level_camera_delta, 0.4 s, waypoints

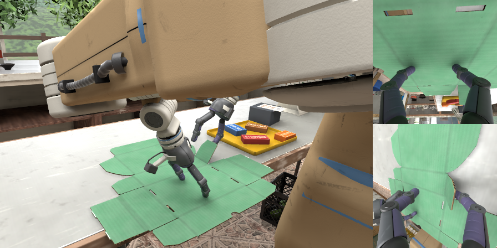R 65 316 761, -47 84 -28, 64 54 54, 68, tips 0 -41 146, 0 43 147. L 29 365 593, 34 90 26, -61 0 79, 78, tips 0 45 146, 0 -50 146. Base. Camera 1183, 1 32 95, 100 -4 0

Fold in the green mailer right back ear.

R450502460514501482497t500500500i500497500 L499510499500499501501t500503501i500503501 B500500500
